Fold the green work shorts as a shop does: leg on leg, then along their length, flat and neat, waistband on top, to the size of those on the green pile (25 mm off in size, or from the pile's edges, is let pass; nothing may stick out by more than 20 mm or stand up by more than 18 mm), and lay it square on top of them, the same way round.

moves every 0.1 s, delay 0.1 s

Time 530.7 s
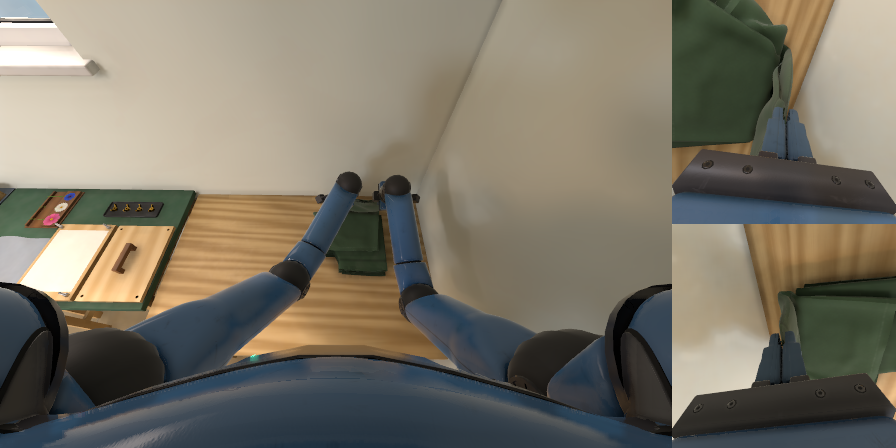C557 R542681390499587549502549413006e550645281 L505680393493587549488451586006e471635292 E500557

R501515479505500500500 L501515478505500501500
R501517479506500500500 L500516478506500501500
R500519478507500500500 L501519478507501501500
R500520477509500500500 L501520478509502501500
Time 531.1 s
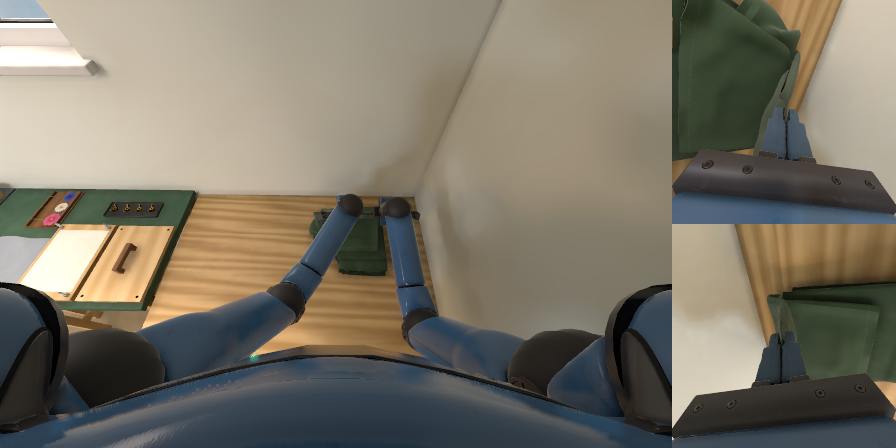C557 R543687382499583555502555417006e551648270 L505687384492583555489444582006e469640284 E500557

R501521477510500500500 L501522477510503501500
R501523476510500500500 L501523475510503501500
R501523477510500501500 L501523476510503501500
R501522478510500501500 L500522477510503501500
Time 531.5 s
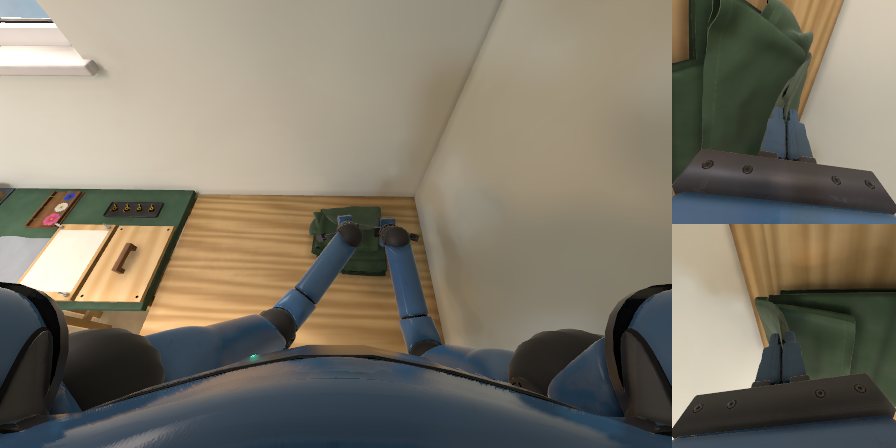C557 R543698371498573568502568427006e553652249 L506697373493573568493432573006e462648268 E500557

R501521478510500500500 L500522478509504500500
R500520479509500500500 L501521479509505500500
R500520480509500500500 L500519480509505500500
R501519481510500500500 L500518480509504500500
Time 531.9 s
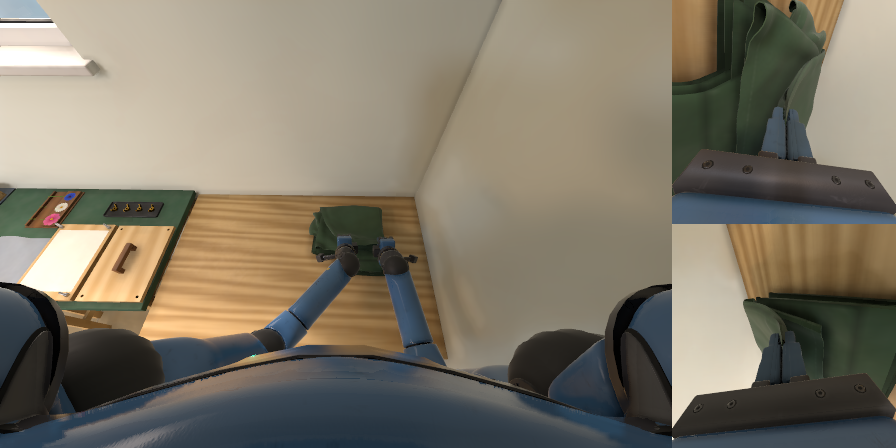C557 R543707361498563578502578437006e555651237 L506707363498563578498422563006e456650258 E500557

R501515482510500500500 L500515481510504500500
R501512483509500500500 L500512483509505500500
R500509484506500500500 L501509484506504500500
R500507485503500500500 L500508484504503500500
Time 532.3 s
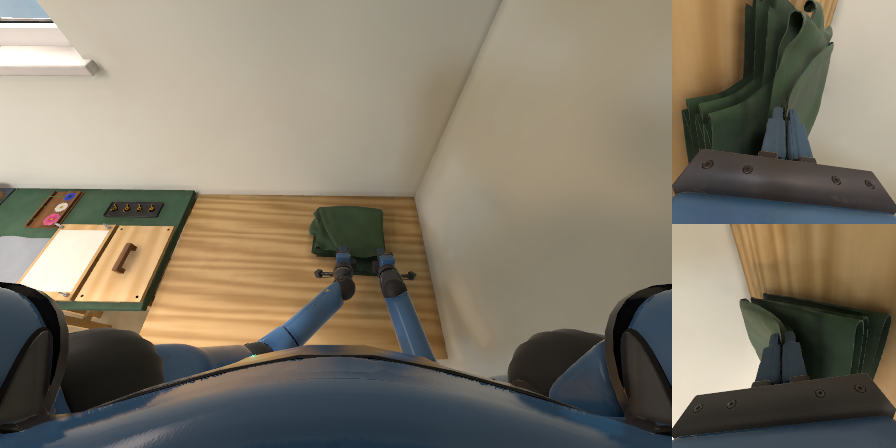C557 R544713355498553585502585447006e555651232 L506713356502553585501415553006e453651254 E500557

R501506487503500500500 L500506486503503500500
R501505488503500500500 L500505487502502500500
R501503490502500500500 L501504489502502500500
R501502492502500500500 L500503491502502500500
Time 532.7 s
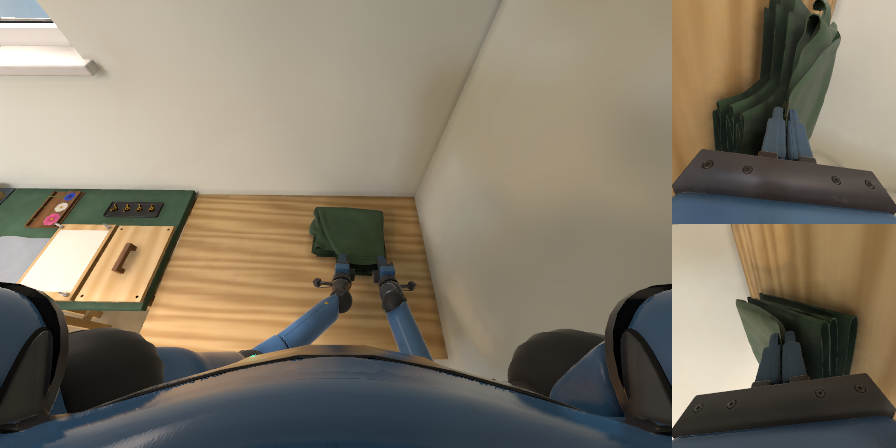C557 R544716348498548588502588452006e557650227 L507716349506548587503412548006e450652250 E500557

R500502495 L500501495
L501500498501501500500
hold
L500500500
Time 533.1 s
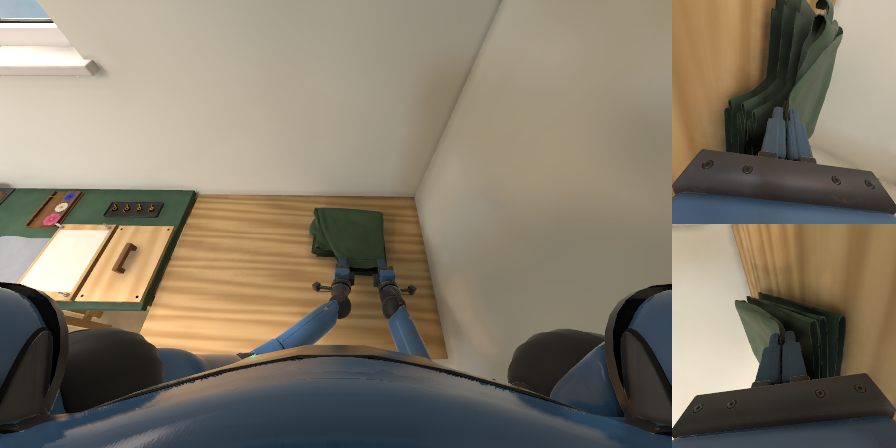C557 R544717346498547588502588453006e557650226 L507717348508547588504412547006e449652249 E500557

hold
R501499500 L500499499
R501499499 L500500497
L500500496
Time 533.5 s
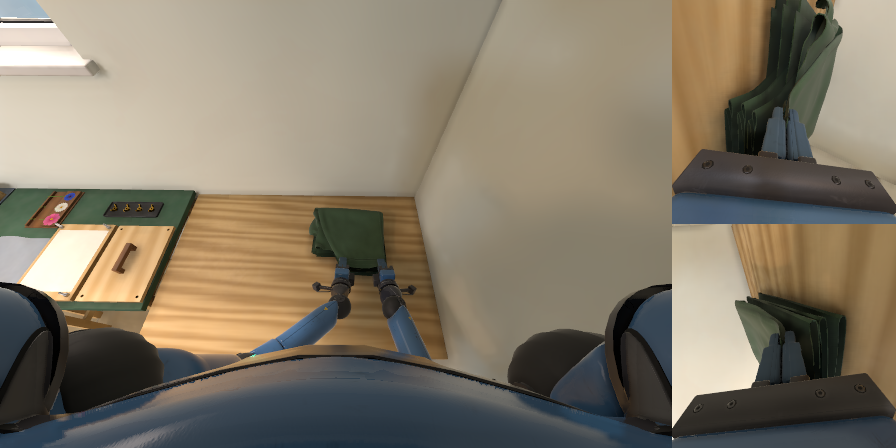C557 R544717346498547588502588453006e557650226 L507717347508547588504412547006e449652249 E500557

R501500499 L500500496
L500500496
R500500499 L500500497
L500500498
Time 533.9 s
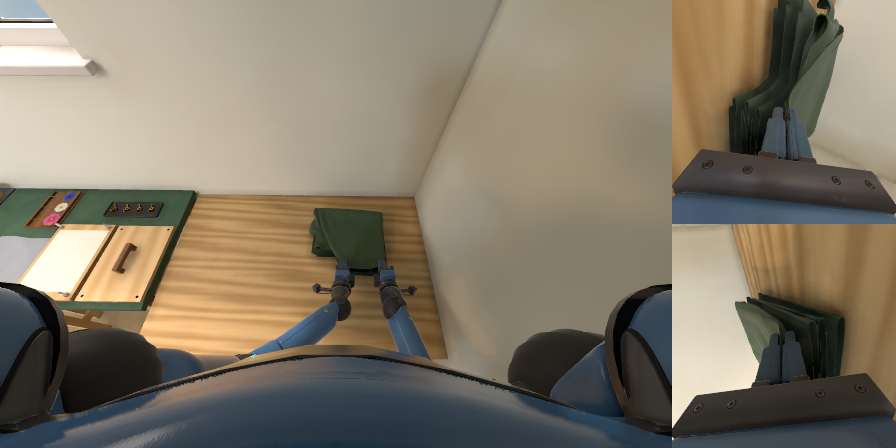C557 R544717346498547588502588453006e557650226 L507717346508547588504412547006e449652248 E500557

hold
hold
hold
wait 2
R501499501500500500503 L500499500500500500503
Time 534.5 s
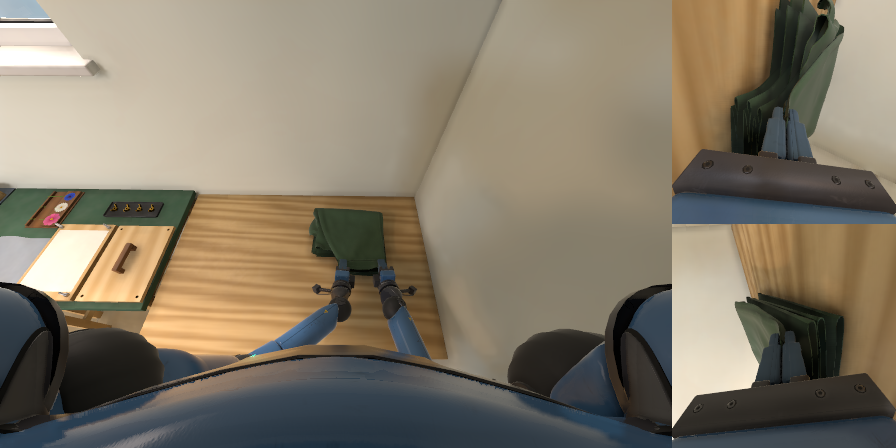C557 R544717346498547588502588453006e557650226 L507717346508547588504412547006e448652248 E500557

R501498501500500500512 L500498500500500500512
R500497501 L500497501
hold
R500498500 L500500500
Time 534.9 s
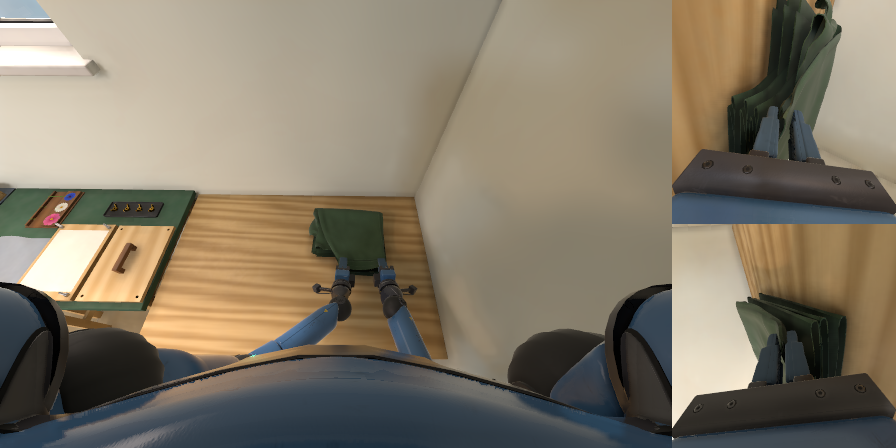C557 R544716346498547588502588453018e557650226 L507716346508547588504412547018e448652248 E500557

L500499500
R500498496 L500497496
R500495492 L500495492
R500492487 L499492487
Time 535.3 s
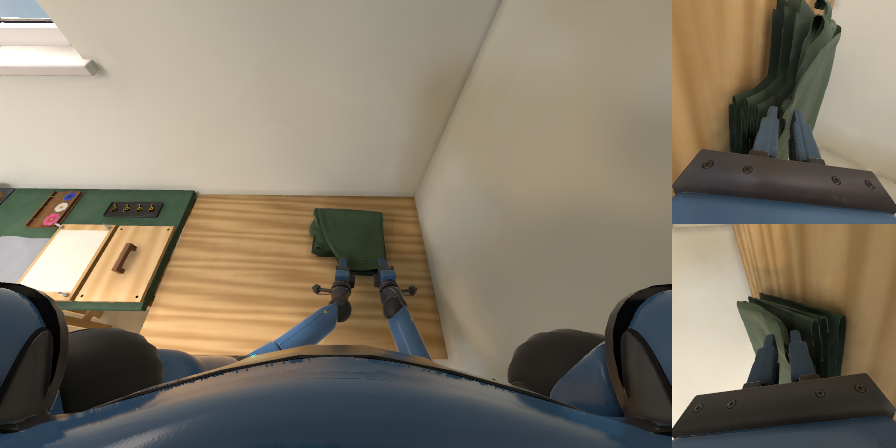C557 R544715344498547588502588453018e557649223 L507715344508547588504412547018e447652247 E500557

R501491483 L499490484
R501491484 L498491484
R500492488 L499492488
R500495494 L499496494
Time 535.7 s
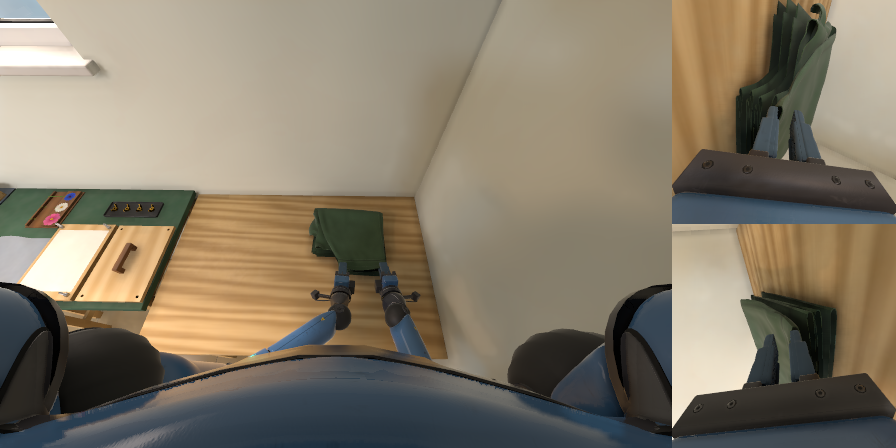C557 R544712339498547588502588453018e559647218 L506712339508547588504412547018e443652244 E500557

L500499499
hold
hold
hold
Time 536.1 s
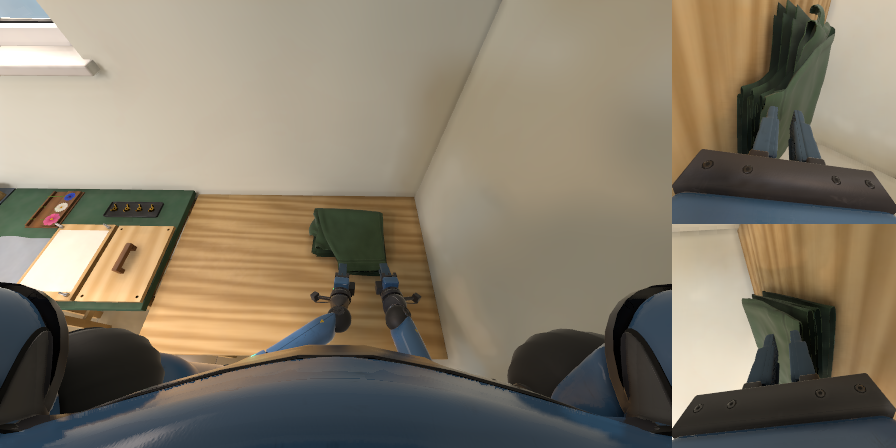C557 R544711338498547588502588453018e559647216 L506711337508547588504412547018e442652243 E500557

hold
hold
hold
R501496503498500500497 L503496507501502498500
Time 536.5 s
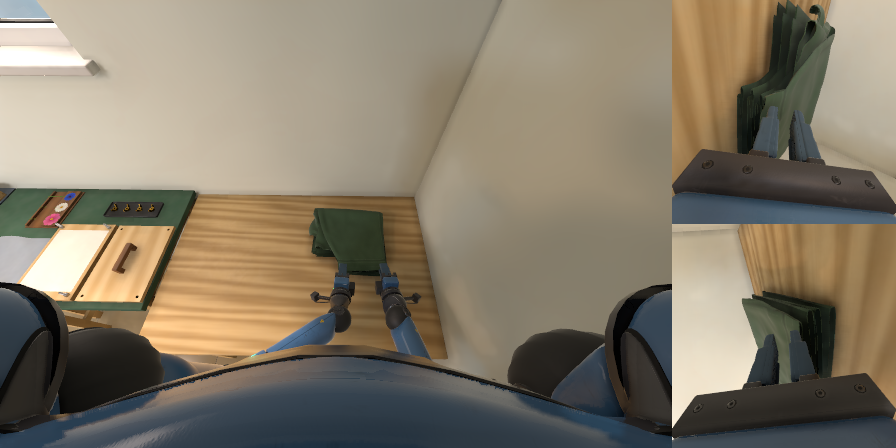C557 R544711338498547588502588453018e559647216 L506711338508547588504412547018e442652243 E500557

R501492505495500500497 L507491514503503497500
R501488507494499500500 L508488519504504496503
R501484509493498500500 L509485523505506496500
R500481511492498500500 L510482527506507495504
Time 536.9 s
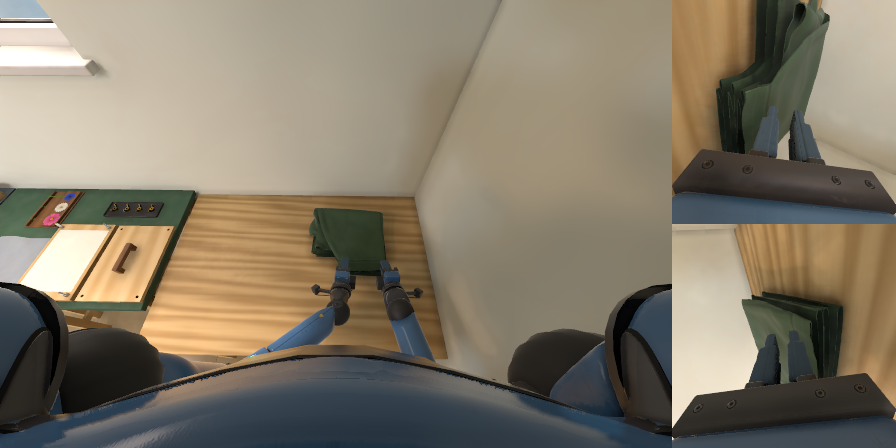C557 R545706341497555584502584445015e558647217 L509706346516541590502409541021e444652244 E500557

R500478513492499500500 L509480529507508495500
R501477515492499499496 L508478530507509495500
R501477515492499499500 L506477530507509496500
R502478516493499500500 L503477530508510497504
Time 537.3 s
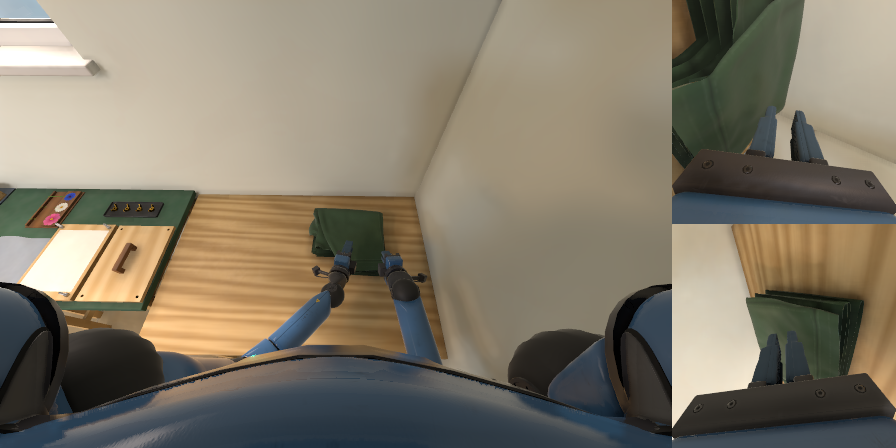C557 R545696347496565576504576436011e556649223 L513697359530530590500405531022e447652248 E500557

R502480518493499500500 L500476529508511498500
R501482519492499499500 L498478527507511499500
R500484520493499499500 L495479526506511499500
R498486522494498500497 L492481523505511500505
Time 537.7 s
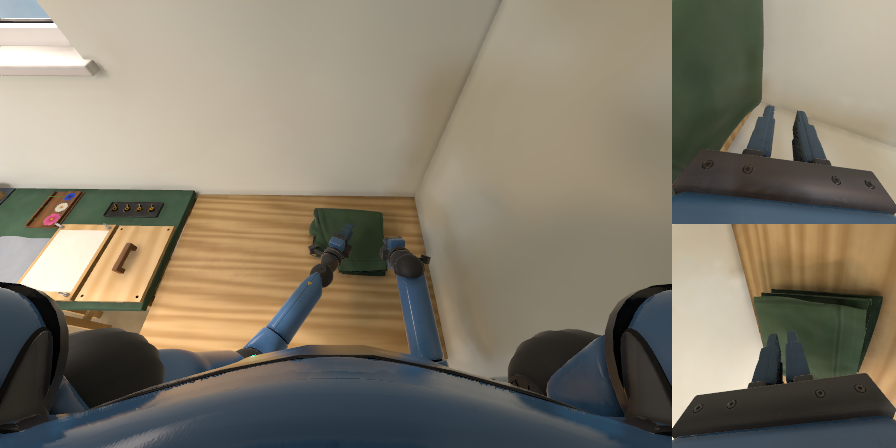C557 R546689354495572570506570429011e554651232 L513688370544520587502402522026e449652252 E500557

R496486526493498500500 L488482521505511502500
R494486530493499499500 L484485519504511503500
R492486531493499499500 L481488516503512503500
R491487531493498499497 L477491513502512504504
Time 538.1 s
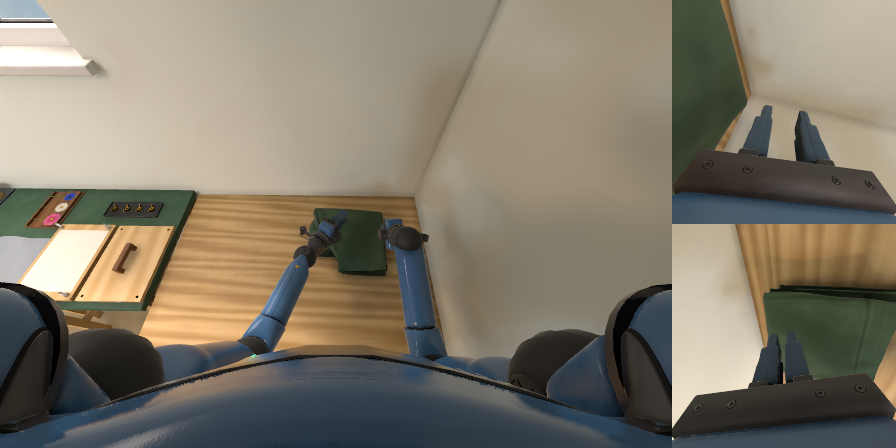C557 R543682367494579561508561421007e553652254 L506681379560516578509401513031e449651259 E500557

R490489529493498499500 L474494510501512505500
R488490527494498499500 L471497507500511506500
R484490525494499500500 L468499503499511506500
R481491524495499500500 L467501500497510506504
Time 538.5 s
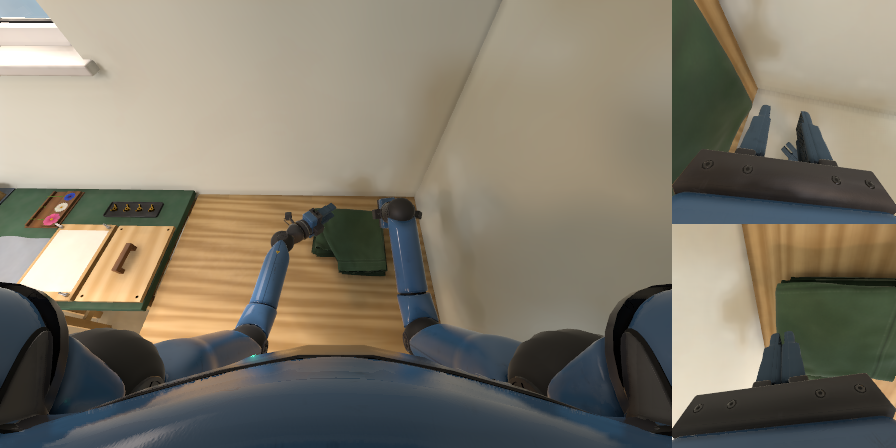C557 R538678380493585552511553416005e550648272 L493679383571521567519402511035e447650265 E500557

R476492524495498499500 L465503498496509506500
R472492524495498499495 L464504495495509506500
R469492524495499499500 L464504492495508505500
R469493522495499499500 L465504491494507505504
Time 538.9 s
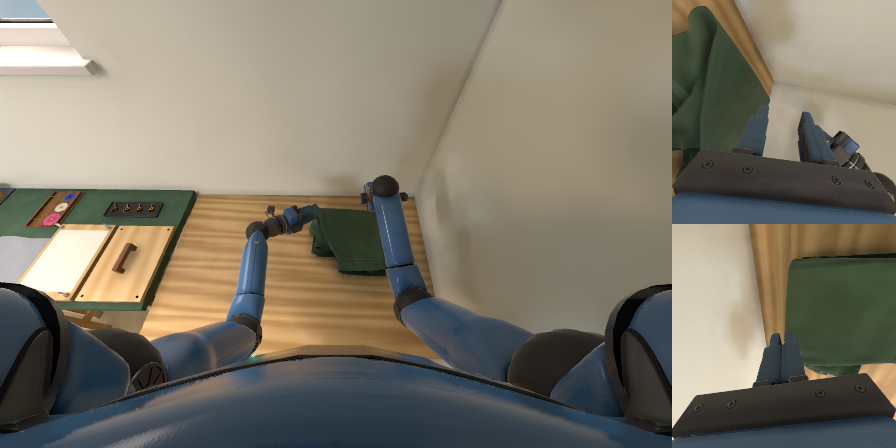C557 R526675391494589545513546412005e545641288 L477681380577532555529405514039e442649270 E500557

R470494520496499500500 L466505489494507505500
R473495517496499500500 L468504489494506504500
R479495513495498499500 L472504488494505504500
R485496509496498499500 L478502490495504503500
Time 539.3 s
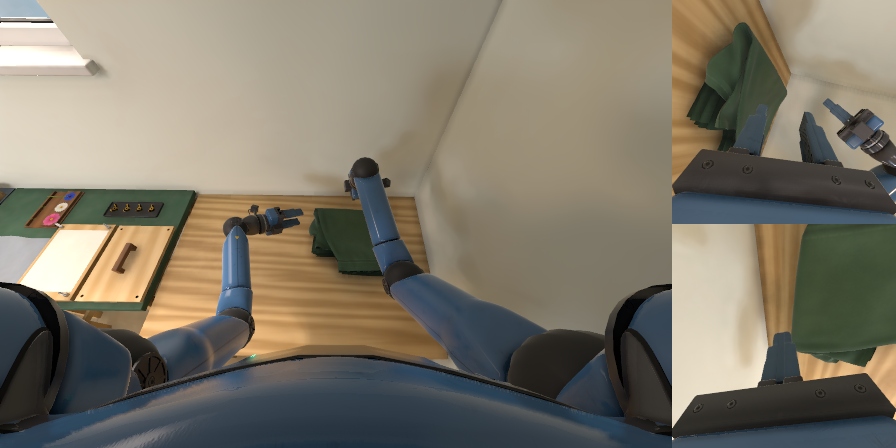C557 R515673398494592540515540410000e540635297 L464683376579541546536409519043e439648272 E500557

R492498505498499500500 L488501494
R498499501
hold
L501499500
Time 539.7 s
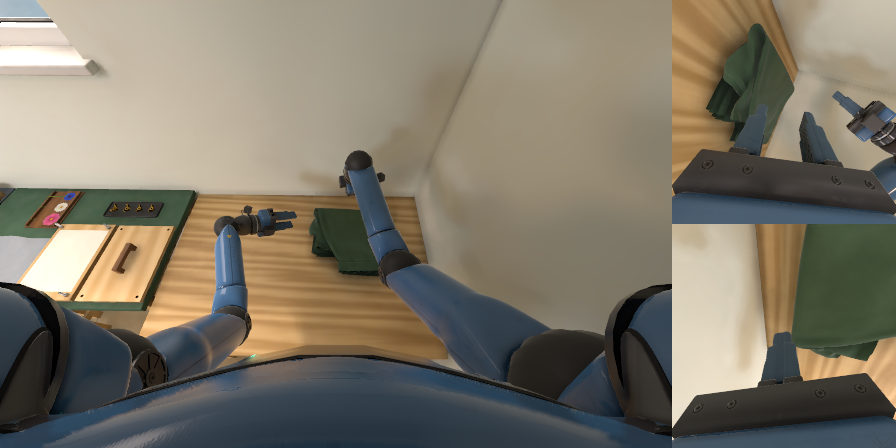C557 R512672400494593537517537409000e538630302 L460683374579544542538410521043e437647273 E500557

hold
hold
R500503500 L500502500
R500508500e500508500 L500508500e500508500
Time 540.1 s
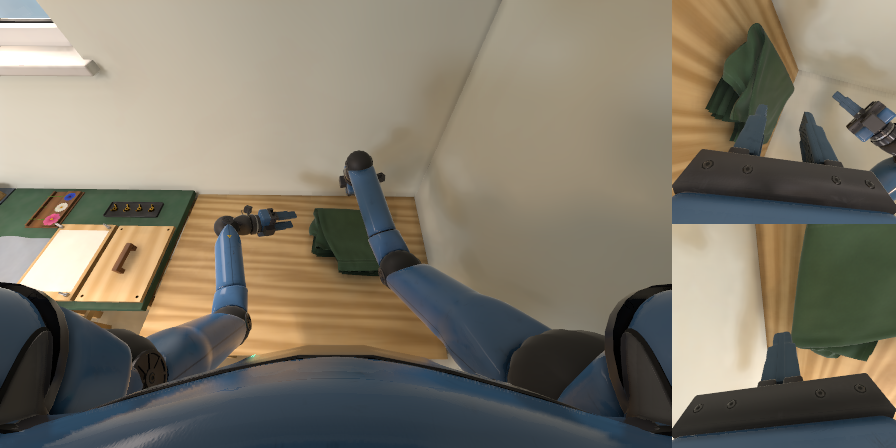C557 R512672400494593537517538409000e537630302 L459683374579544542538410521043e437647274 E500557

R500515500e500517500 L500515500e500517500
R500521500e500521500 L500521500e500522500
R500525500e500521500 L500525500e500521501
R500525500e500521499 L500525500e500520501
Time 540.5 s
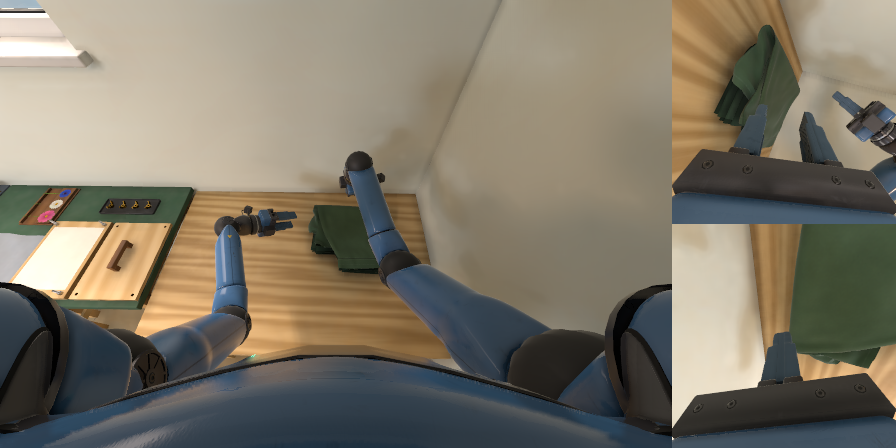C557 R512673400494593537517537409000e537629302 L459684374579544542538410521043e437646274 E500557

R500521500e500520500 L500521500e500520500
R500519499e500520500 L500519500e500520500
R500518499e500520500 L500518499e500520500
R500518500e500520500 L500519499e500520500
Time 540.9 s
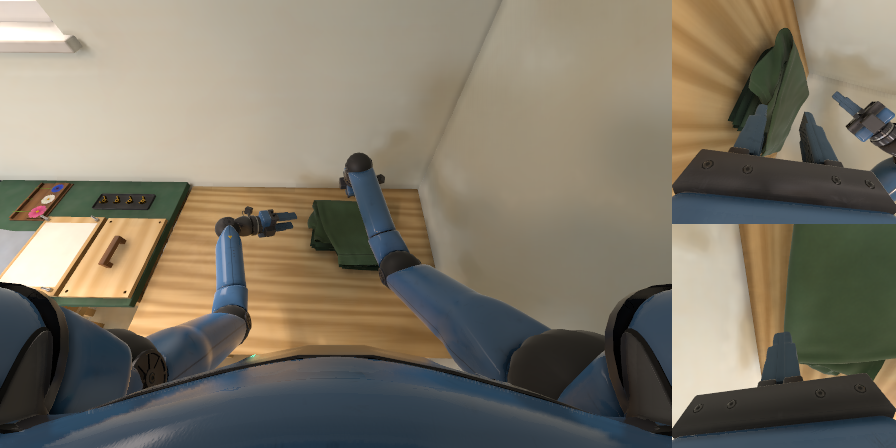C557 R512674400494593537517537409000e538631302 L460685374579543542538410520043e437647274 E500557

R500520500e500520501 L500520500e500520500
R500519500e500520500 L500519500e500520500
R500517500e500520500 L500517500e500520500
R500513500e500519501 L500513500e500520499
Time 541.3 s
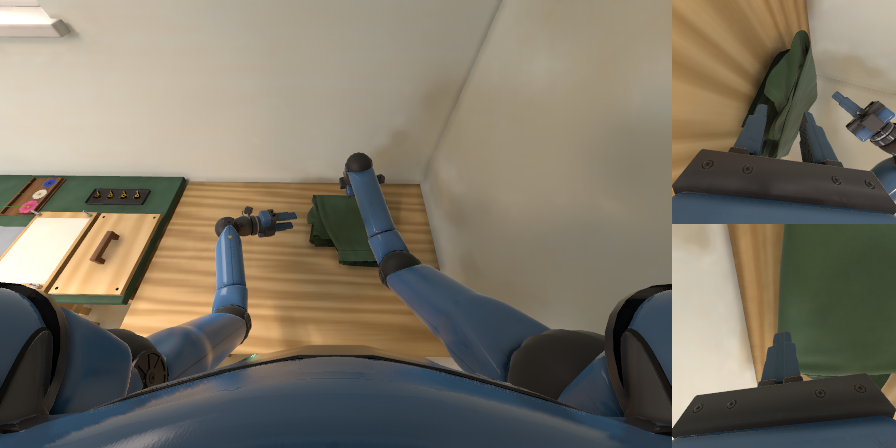C557 R512674400494593537517537409000e538631302 L459685374579544542538410520043e437647274 E500557

Re500511501 L500506500e500512499
hold
hold
hold
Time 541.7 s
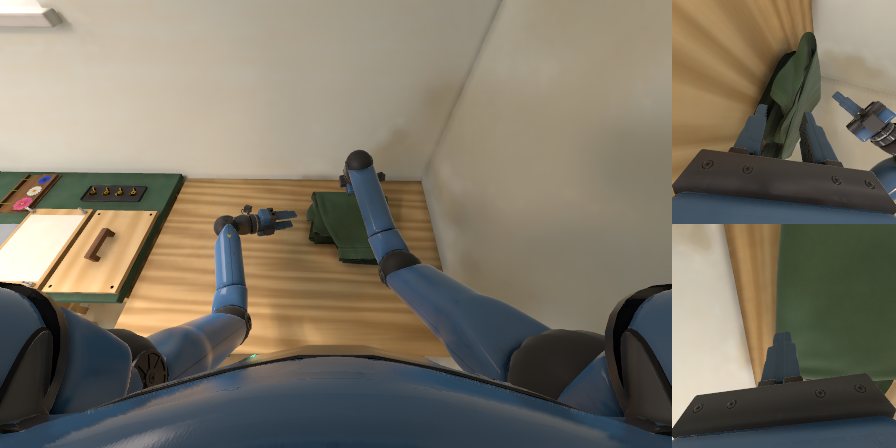C557 R512672400494593537517538409000e537630302 L459683374579544542538410521043e437647274 E500557

hold
L501503502500502500503
L503506504500504499500
L504508506501505498500
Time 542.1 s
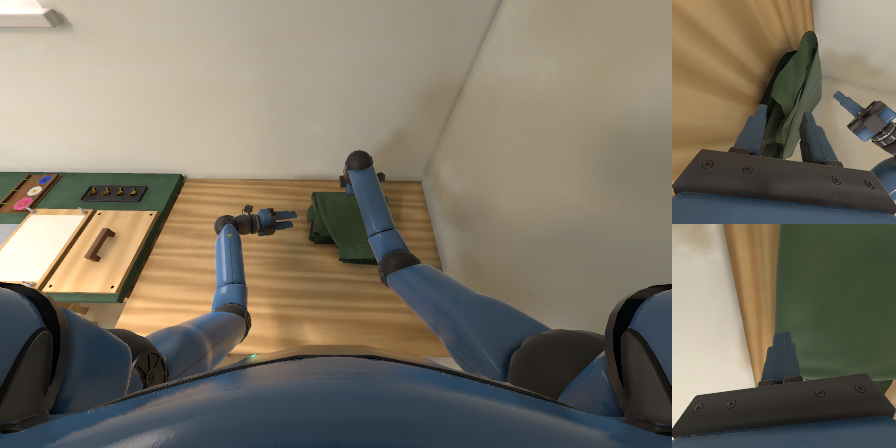C557 R512672400494593537517537409000e537630302 L460684375580543541539410520043e437647275 E500557

L504509507501505498500
L504509509500505499500
L504510509500505499500
L504510509501505499500
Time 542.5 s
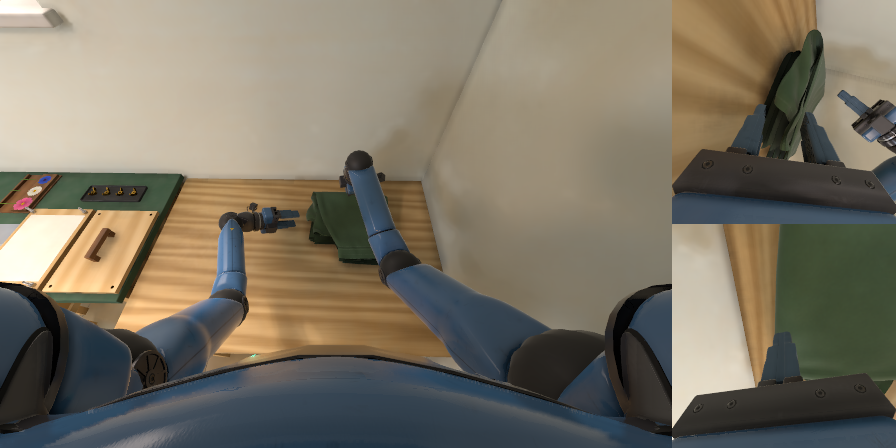C557 R512672400494593537517537409000e537630302 L462688378584541535538409516046e434643283 E500557

L505509508501505499504
L505506507501505499500
L506504505500505498500
L507502504500504499500
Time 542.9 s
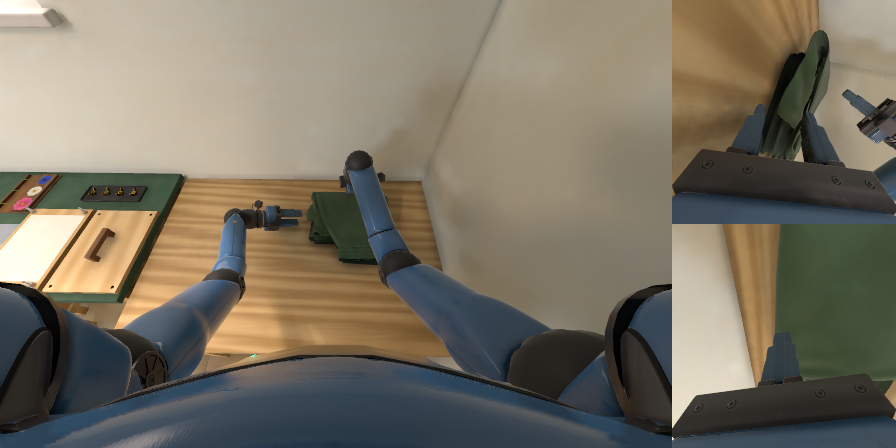C557 R512672400494593537517537409000e537630302 L464692382588538528536407512050e432635296 E500557

L509501503
L512501503
L514501502500501500500
L514501502
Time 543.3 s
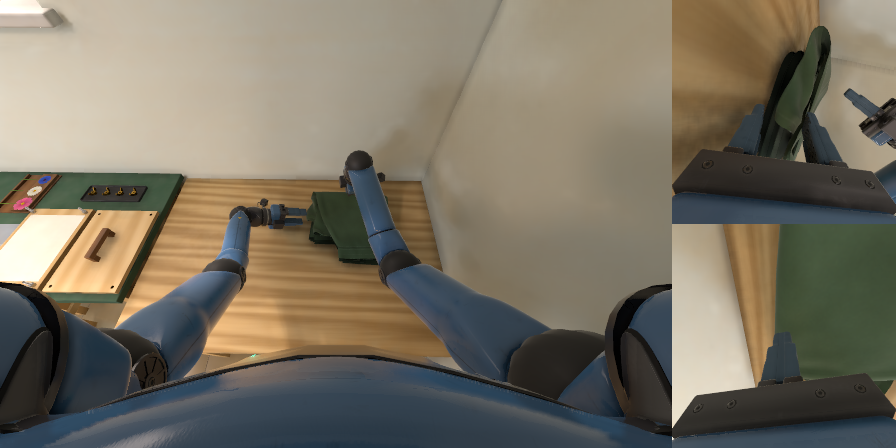C557 R512672400494593537517537409000e537630302 L469692383589538526536407511050e433634299 E500557

L514501502500501500500
L512500501
L509499501500501500500
L505500500
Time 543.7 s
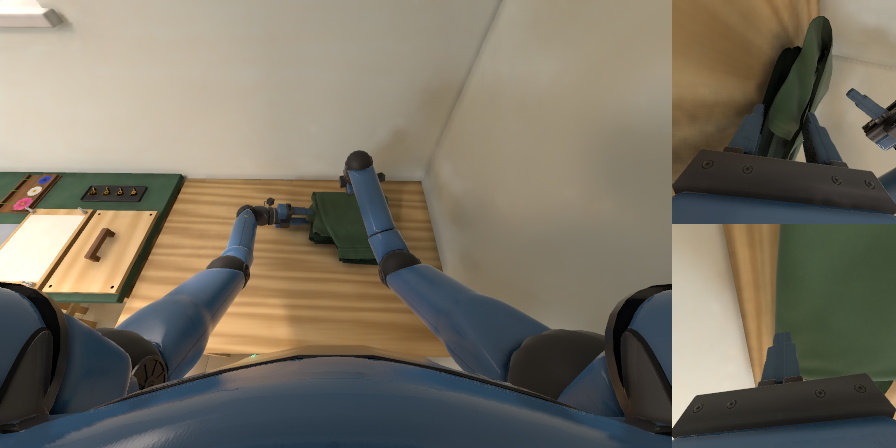C557 R512672400494593537517537409000e537630302 L474693384589538524536407510050e435633300 E500557

hold
hold
L499498500500500500495
L499497500500500500490
L498496499
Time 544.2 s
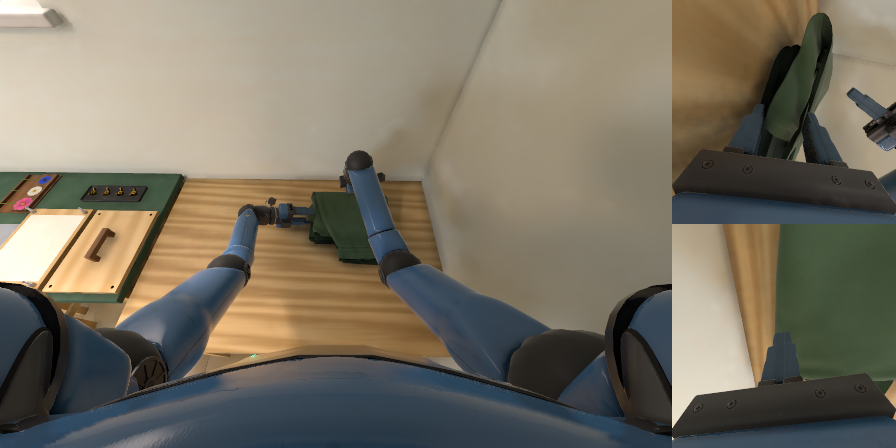C557 R512672400494593537517537409000e537630302 L475692384589538524536407510050e435633300 E500557

L498495499500500500486
L498495499
L499496499500500500493
L499497500
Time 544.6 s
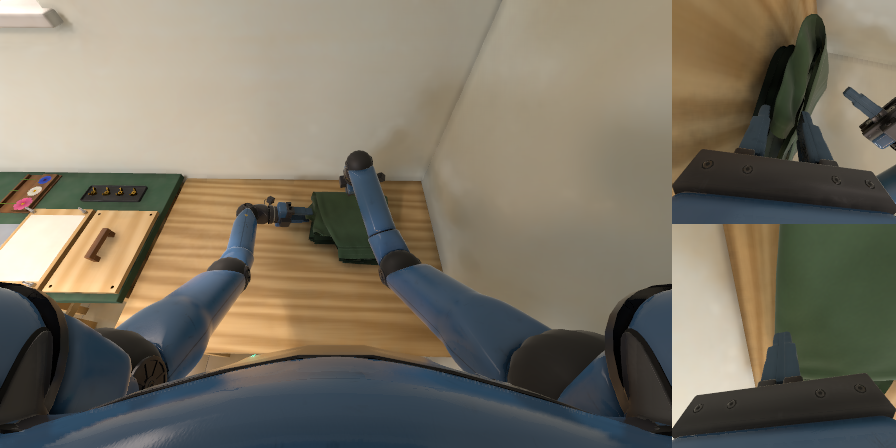C557 R512672400494593537517537409000e537630302 L474691384589538524536407510036e435634299 E500557

L499498500500500500493
L498498500
L498498499500500500493
hold
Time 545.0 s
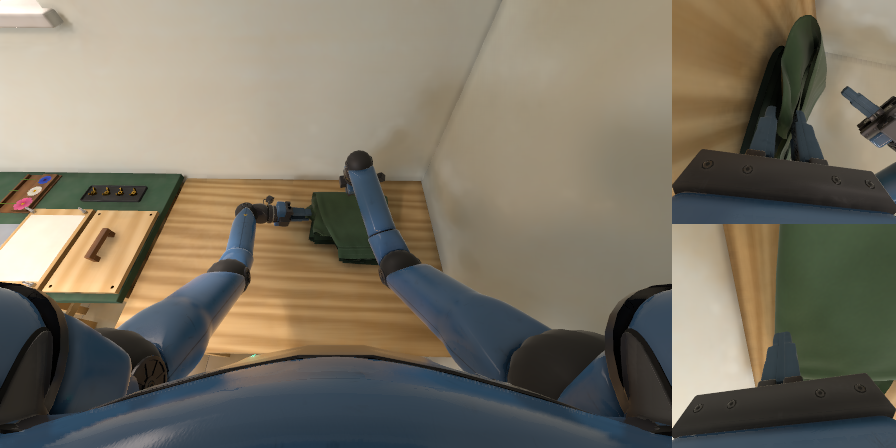C557 R512672400494593537517537409000e537630302 L473690384589538524536407510016e435635298 E500557

L499499499500500500493
hold
L499501499500500500495
hold
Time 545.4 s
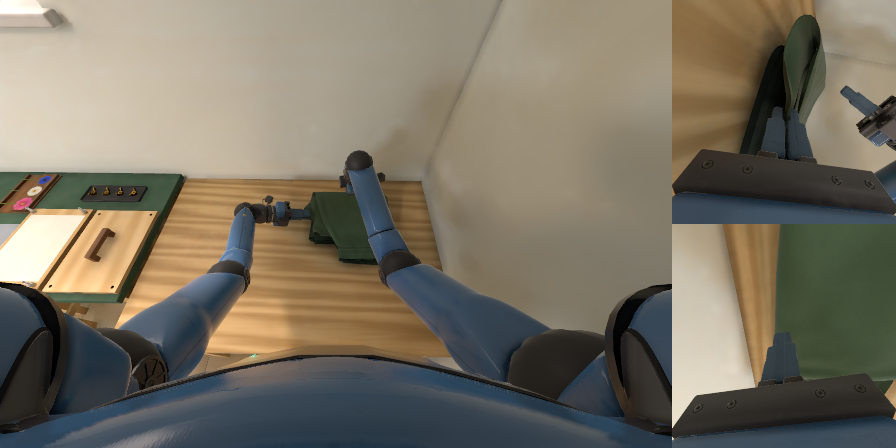C557 R512672400494593537517537409000e537630302 L473689384589538524536407510007e435635298 E500557

L499501500
hold
hold
hold
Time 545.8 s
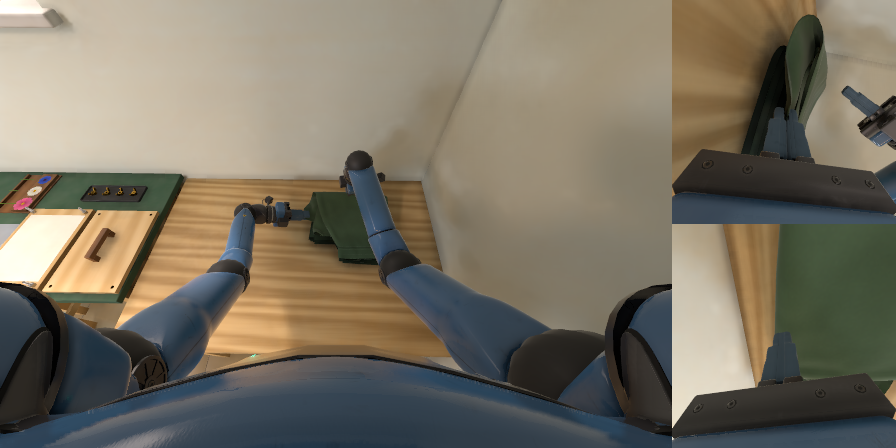C557 R512672400494593537517537409000e537630302 L473690384589538524536407510004e435634298 E500557

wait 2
L500498498
L500496497500499500500
L501495495
L501496494500499500500
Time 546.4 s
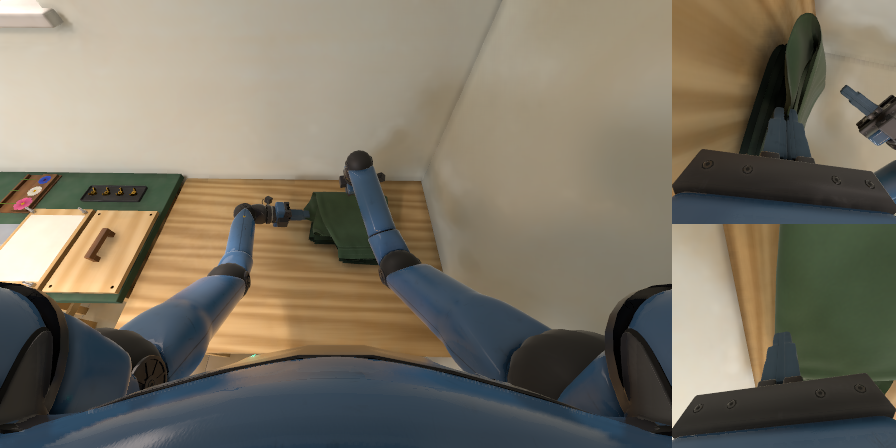C557 R512672400494593537517537409000e537630302 L473689382589538525537408511004e435637295 E500557

L501497494500499500500
L502498494500498500500
L502499494501498499500
L502500492500498499500
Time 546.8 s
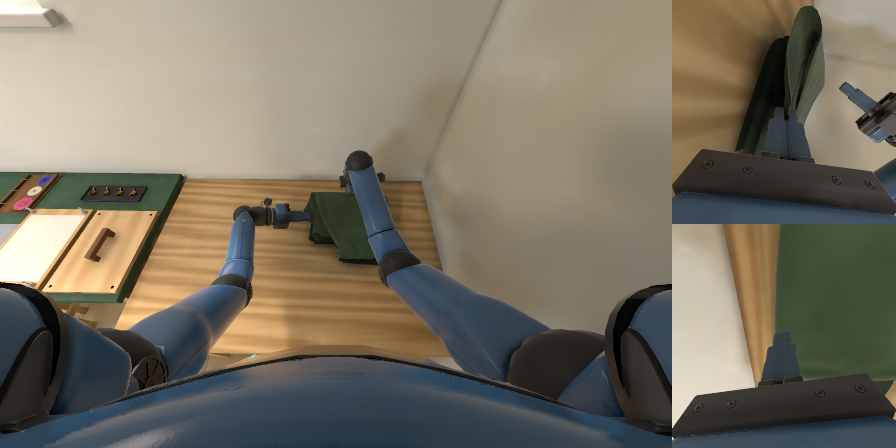C557 R512672400494593537517537409000e537630302 L473688380588538527536407511004e437640290 E500557

L502499492500498500500
L502499493500498500500
L502500494500497500500
L501500496
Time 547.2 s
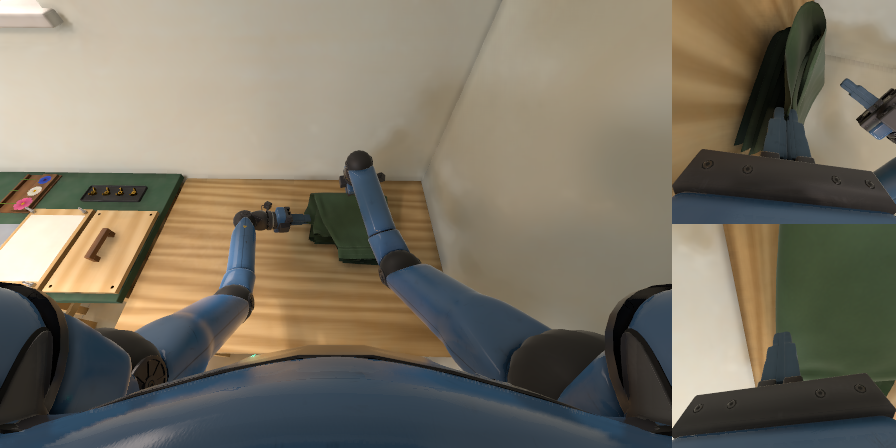C557 R512672400494593537517537409000e537630302 L474688377587538531536407513004e438643284 E500557

L501500497500499500500
hold
hold
hold
L500499498
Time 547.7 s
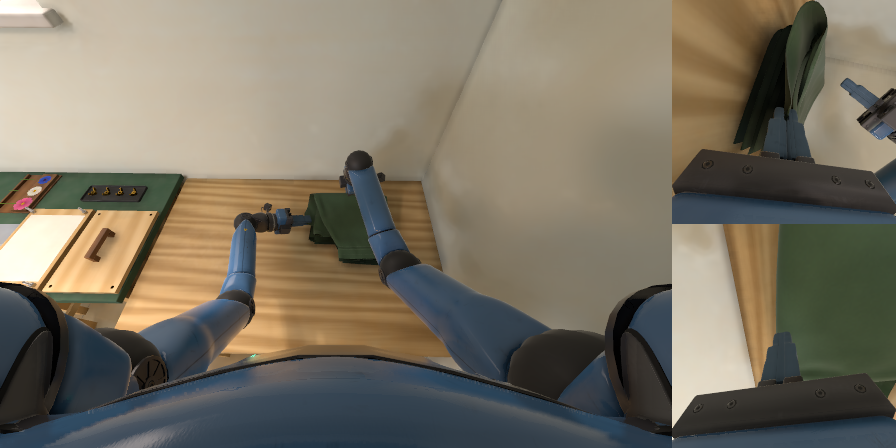C557 R512672400494593537517537409000e537630302 L474688376587538532536407513004e438644282 E500557

L501500497
L502500495
L502500494
L502500494
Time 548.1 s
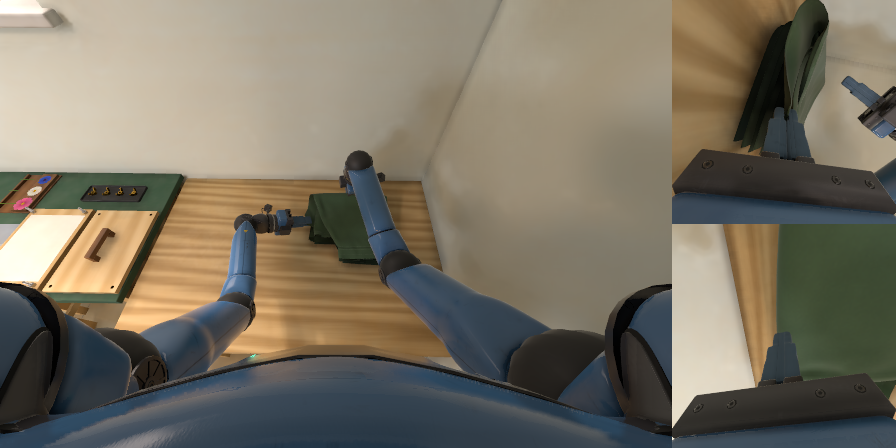C557 R512672400494593537517537409000e537630302 L475688375587538532536407513004e439644281 E500557

L502500494
L502500494
L502499495
L502499496
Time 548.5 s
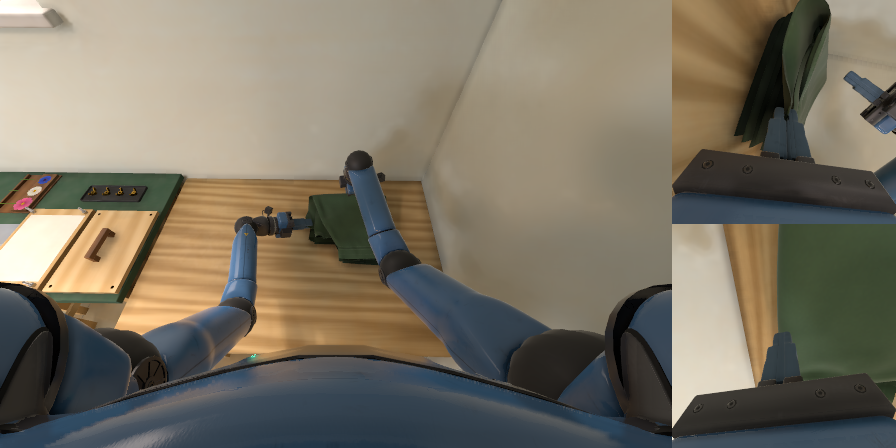C557 R512672400494593537517537409000e537630302 L476688373587538532536407513004e439646278 E500557

L501500496
L501500497
hold
hold
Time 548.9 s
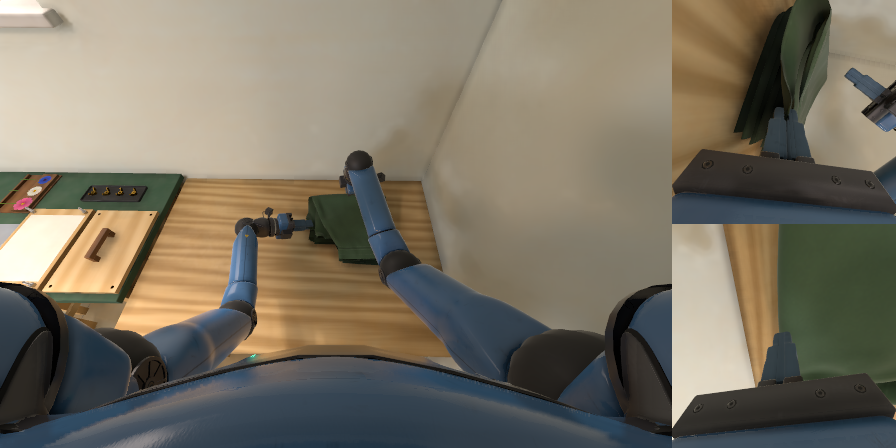C557 R512672400494593537517537409000e537630302 L476688372587538532536407513004e440646277 E500557

hold
R506501499498501500500
R512502498497502500500
R516501499497502500500
R519501499497502500500
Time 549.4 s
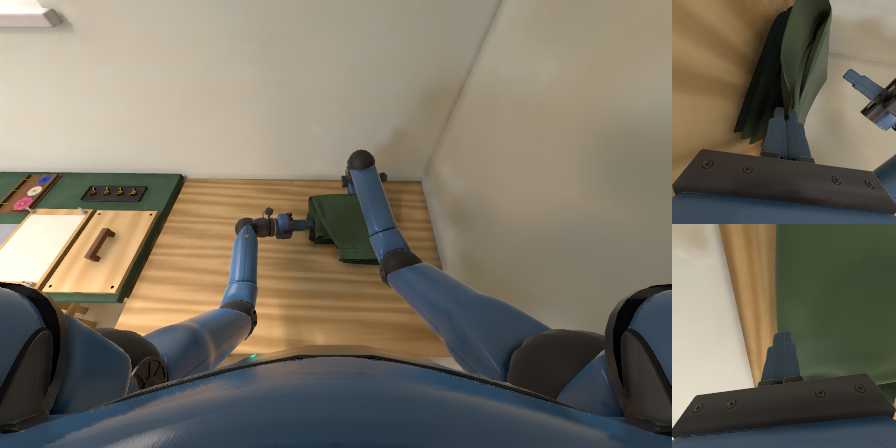C557 R515673399494594534515535407000e539630303 L476688372587538532536407513004e440646277 E500557

R521502499497502499500
R523503498497501499500
R524502498497501500500
R525502498497502500500
